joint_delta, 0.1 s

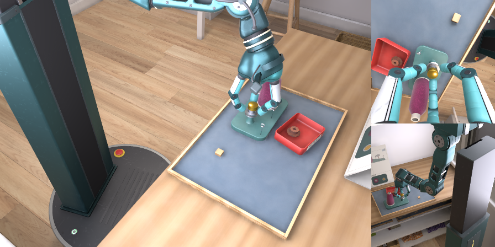R joints -7 4 83 -27 -56 -135, 458 5 847, 0 0 -100, -88 48 0, 34, tips 0 -25 153, 22 13 152, -22 12 152. Torso joints 831. Base. Camera 473 -587 1368, -21 67 -72, 96 29 -1

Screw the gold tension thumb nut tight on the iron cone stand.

R504496505512512481499t500500500i500500500m500500500 B500500500
